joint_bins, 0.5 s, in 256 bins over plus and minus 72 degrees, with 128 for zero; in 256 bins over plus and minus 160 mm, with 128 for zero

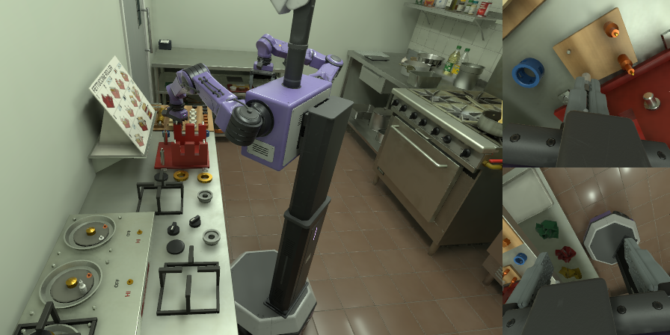R joints 155 84 42 124 60 125 -125, 386 -350 247, 0 0 -100, -87 -50 0, 94. L joints 108 -15 21 51 0 -68 -42, 604 19 50, 0 0 -100, -100 2 0, 7. Torso joints 795. Base. Camera -416 963 771, 44 -71 -55, -82 -57 9

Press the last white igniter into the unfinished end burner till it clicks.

128 128 128 128 128 128 128 255 137 129 130 133 131 124 132 1 128 128 128 128
